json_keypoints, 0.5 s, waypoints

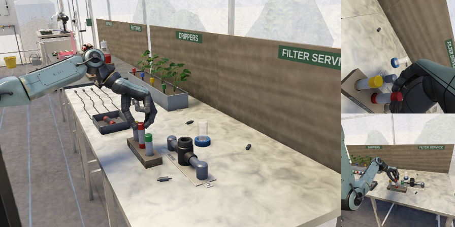R 421 249 114, 26 -37 -89, 81 58 0, 18, tips 19 36 148, 31 74 150, 8 73 150, -14 49 72. Base. Camera 811 -627 500, -29 89 -35, 96 29 -5
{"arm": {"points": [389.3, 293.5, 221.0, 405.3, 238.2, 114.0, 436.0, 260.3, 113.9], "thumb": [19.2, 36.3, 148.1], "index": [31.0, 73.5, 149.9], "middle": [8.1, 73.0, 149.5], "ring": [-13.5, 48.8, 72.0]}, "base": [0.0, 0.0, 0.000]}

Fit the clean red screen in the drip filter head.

{"arm": {"points": [389.3, 294.5, 287.9, 411.5, 243.7, 180.8, 430.3, 257.2, 180.8], "thumb": [21.0, 47.7, 145.2], "index": [30.0, 67.6, 148.0], "middle": [7.7, 68.3, 147.7], "ring": [-13.5, 50.4, 68.0]}, "base": [-0.1, 0.0, 0.000]}
